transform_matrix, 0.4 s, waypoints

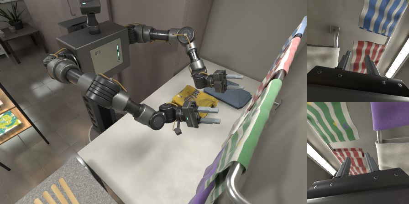R 811 -54 1181, 89 19 42, 41 9 -91, 44. L 820 218 1181, 91 -2 42, -42 1 91, 44. Base. Camera 852 -518 1649, -41 56 -72, 78 62 4
right matrix: 0.209 0.412 0.887 0.811 -0.978 0.091 0.188 -0.054 -0.003 -0.907 0.422 1.181; gripper: 0.044
left matrix: 0.026 -0.421 0.907 0.820 1.000 0.013 -0.023 0.218 -0.002 0.907 0.421 1.181; gripper: 0.044
base: 0.000 0.000 0.000

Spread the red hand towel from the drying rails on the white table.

right matrix: 0.181 0.417 0.891 0.856 -0.984 0.080 0.162 -0.018 -0.004 -0.905 0.425 1.210; gripper: 0.041
left matrix: 0.027 -0.421 0.907 0.863 1.000 0.014 -0.023 0.222 -0.003 0.907 0.421 1.194; gripper: 0.042
